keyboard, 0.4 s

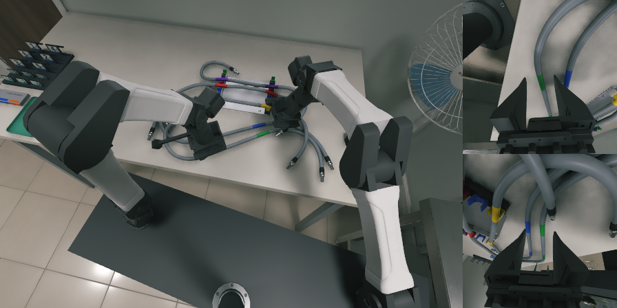R 169 642 461, -45 89 6, 25 19 -95, 49. L -105 661 354, 17 98 13, -30 -7 95, 49. Camera 707, 0 89 46, 100 0 0

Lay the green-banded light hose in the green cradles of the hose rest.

R> a1 f8 s2 k1 q1 x23 L> d1 f3 w1 q1 x17
